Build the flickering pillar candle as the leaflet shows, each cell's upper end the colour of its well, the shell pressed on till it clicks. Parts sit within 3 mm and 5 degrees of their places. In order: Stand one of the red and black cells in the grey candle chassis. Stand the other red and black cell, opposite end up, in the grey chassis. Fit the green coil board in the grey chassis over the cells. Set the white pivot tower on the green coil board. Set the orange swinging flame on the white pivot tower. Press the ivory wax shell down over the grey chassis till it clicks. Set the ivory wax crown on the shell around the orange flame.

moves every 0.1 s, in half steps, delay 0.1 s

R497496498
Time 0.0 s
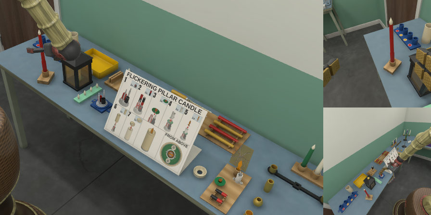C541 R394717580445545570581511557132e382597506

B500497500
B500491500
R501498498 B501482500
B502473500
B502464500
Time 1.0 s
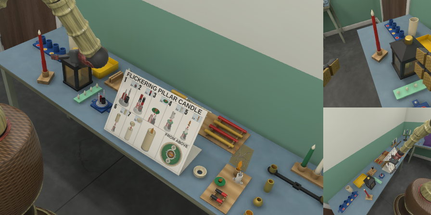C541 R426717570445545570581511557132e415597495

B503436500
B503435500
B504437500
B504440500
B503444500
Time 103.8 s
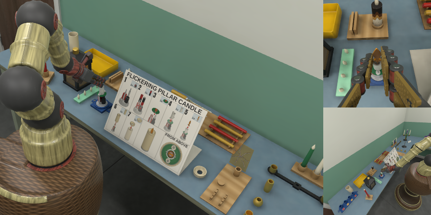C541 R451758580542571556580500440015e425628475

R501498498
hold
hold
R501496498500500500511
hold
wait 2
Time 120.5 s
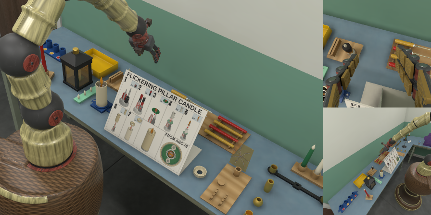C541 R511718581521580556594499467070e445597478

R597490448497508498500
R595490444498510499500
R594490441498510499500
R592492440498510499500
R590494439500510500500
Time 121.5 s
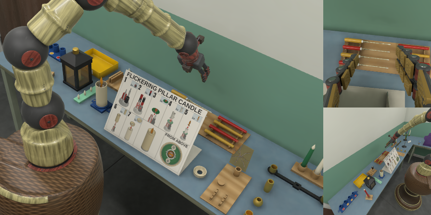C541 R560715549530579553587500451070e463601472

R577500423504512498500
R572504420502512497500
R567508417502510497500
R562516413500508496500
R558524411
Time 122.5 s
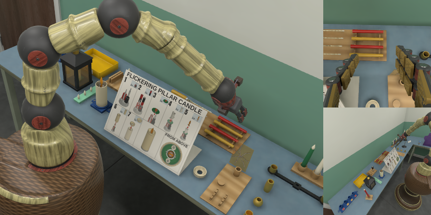C541 R591732504536578551584498445070e483613460

R499578431491486499500
R483588440490482501500
R473590450489480503500
R461592461488478504500
R454592468490476505500
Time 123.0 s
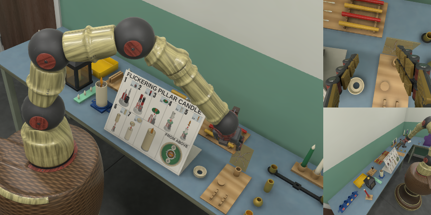C541 R587756489525583549592495461070e494625454

R445590475490474505500
R439588481491472506500
R441576489494474506500
R445564494494476506500
R455546496495482504500
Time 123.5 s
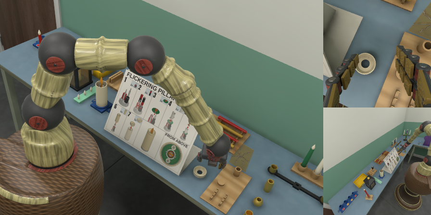C541 R572778484509587548599499485070e501635452

R469530497496488502500
R482512498
R493500500499498502500
hold
R498496499
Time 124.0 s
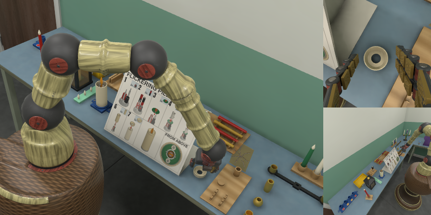C541 R568783484504588547600500490070e502637453

hold
hold
R496496500
R494498501
R494498501
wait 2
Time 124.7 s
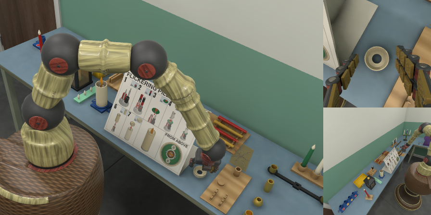C541 R568783485504588547600500490070e502637453

R497506501
R497518501
R497522501
R497518501
R497518498
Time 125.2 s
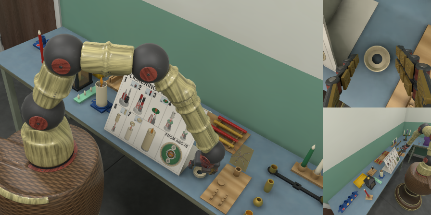C541 R568788485504588547600500490070e504641453

R497520498
R498516499
R498506499
R498500499
hold
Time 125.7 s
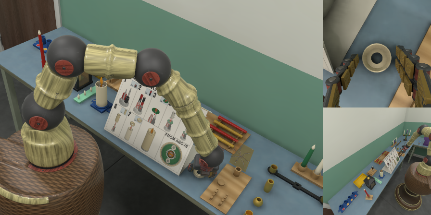C541 R568791485504588547600500490071e505644453

hold
R497496501500500500480
hold
hold
Re483514501
Re483514501
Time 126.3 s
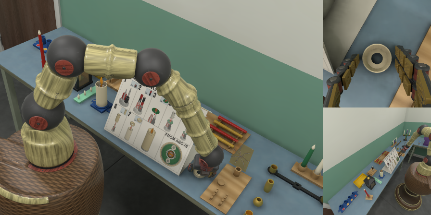C541 R568791485504588547600500490058e505644453

hold
hold
hold
R499498497500500500496
hold
hold
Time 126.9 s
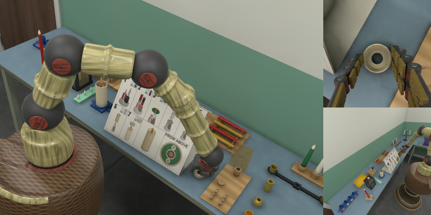C541 R568791485504588547600500490053e504645453

hold
hold
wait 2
R500482500
R503466502499500497500
R516440508499496494500
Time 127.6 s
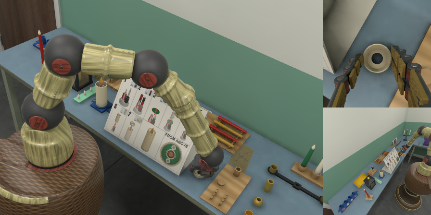C541 R568789485505588547600500490053e502643453

R526422512501494491500
R535406515502492489500
R537398516500492488500
R537394516500492488500
R532394517500492488500e471458508
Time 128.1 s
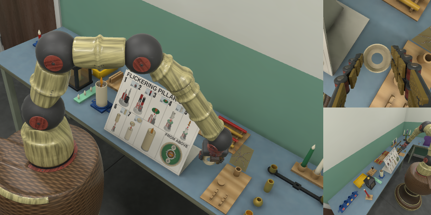C541 R577767489510588547599491496053e496629455

R526394519500490488500e470460510
R523390519499492487500e469460509
R517390522499492490500
R506394528499492490500
R497396538500492493500
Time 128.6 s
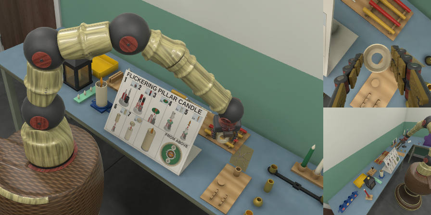C541 R583739494516587547598480504053e485617457

R484402549499492494500
R472412560499494497500
R460422567500494500500
R450432572502494501500
R441442574501494503500
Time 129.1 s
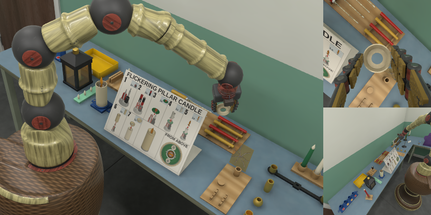C541 R577716510516587547597477510053e473606462

R434450574501496506500
R428458573500496507500
R422468571499496509500
R419472572499496509500
R414478569499496509500
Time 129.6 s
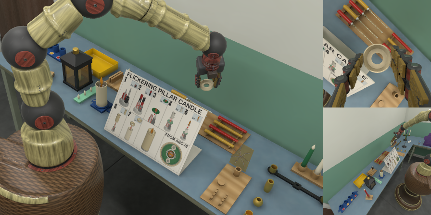C541 R559706530510588546597482513053e461600467

R412484565500498512500
R408486560500498512500
R405490556498498511500
R402494554497498512500
R400500550497500512500
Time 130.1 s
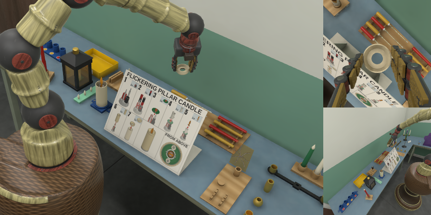C541 R532703548501590544599492515053e451596469

R400502546497500512500
R398504542495498511500
R396506541495498511500
R396510538498498511500
R396514534498498511500
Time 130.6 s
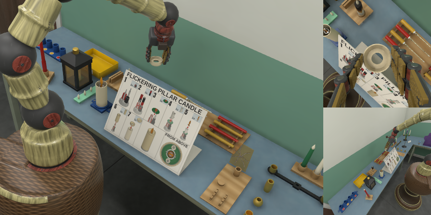C541 R505705560492591540599502515053e442594469

R395518531499498509500
R398522530501498510500
R398528528501496510500
R400532527502496508500
R403538526505498508500
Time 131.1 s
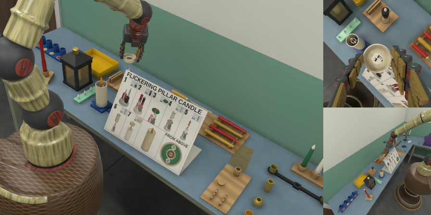C541 R481711568485591539598508517053e437594469

R407548524506498506500
R411558522507498504500
R421570517509498501500
R437578510511500497500
R463582498510502492500
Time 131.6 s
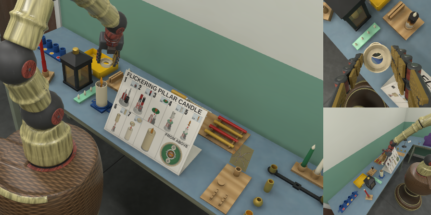C541 R456730575483588544598509519053e435598473

R486578489506504487500
R501560487503506488500
R507540485501504491500
R508518491
hold
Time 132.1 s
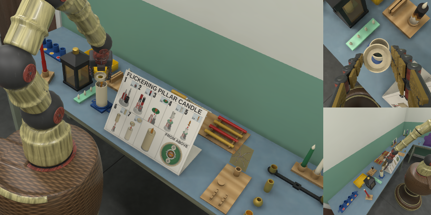C541 R454744572492588546599500517053e435604476

hold
hold
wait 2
R502496497
R505496496
hold
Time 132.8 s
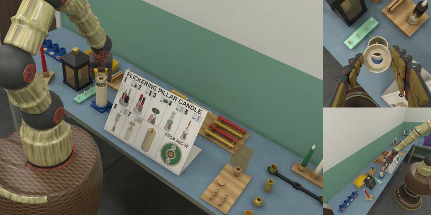C541 R455744572492588546599500517053e435604476

R502498497
hold
hold
R498498518
R495502537498500499500
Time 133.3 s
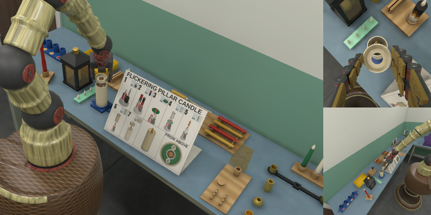C541 R455744575492588546599500517053e435604477

R493504541
R494504532
R497500517
R498500506
R502504501
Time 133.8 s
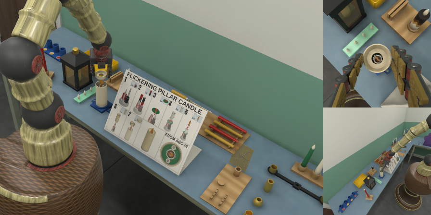C541 R453746581493589545599500517053e436605485

R503510499
R501522498
R501530498
R499532497
R500530496
